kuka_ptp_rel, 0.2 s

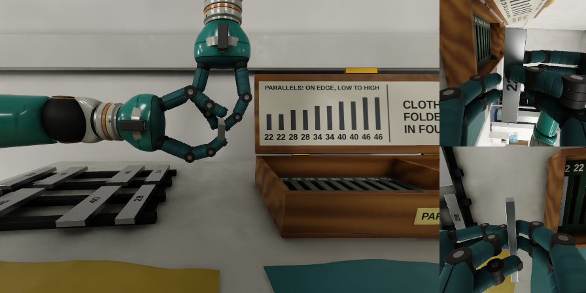R joints 112 35 -68 79 97 -98 158, 515 -3 162, -1 1 -100, 0 -100 -1, 3, tips 0 -11 145, 12 9 147, -12 9 147. L joints 64 57 -50 99 -24 38 -88, 491 4 154, 2 -100 -5, 0 -5 100, 29, tips 0 23 145, 12 -22 147, -12 -23 147. Torso joints 441. Base. Head 0 12. Camera 198 0 184, 98 0 -21, 0 -100 0

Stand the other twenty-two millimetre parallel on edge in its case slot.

R: PTP_REL {A1 -0.12, A2 0.39, A3 0.08, A4 0.43, A5 0.03, A6 -0.05, A7 0.03}
R: GRIP(0.0)
L: PTP_REL {A1 -1.18, A2 1.26, A3 1.15, A4 -0.07, A5 0.58, A6 1.62, A7 -0.50}
L: GRIP(29.7)
L: SET_thumb({thumb_x 0.0, thumb_y 0.9, thumb_z 1.0})
